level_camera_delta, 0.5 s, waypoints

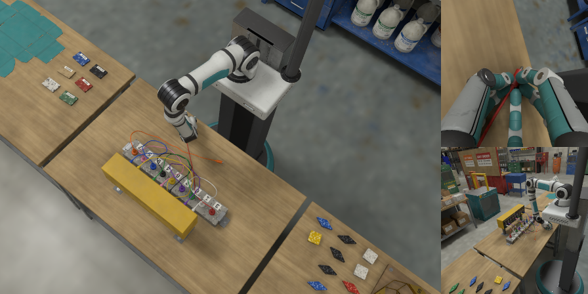R -72 1945 1062, -9 72 69, 97 22 -9, 14, tips 0 -15 147, 16 -5 147, 9 13 147, -7 13 146, -13 -6 146. Base. Camera 1965, 5 90 42, 100 -6 0

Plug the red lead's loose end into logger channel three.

R500502500500500500498t500500500i498500500m499499500r498498501l499502500 B500500500
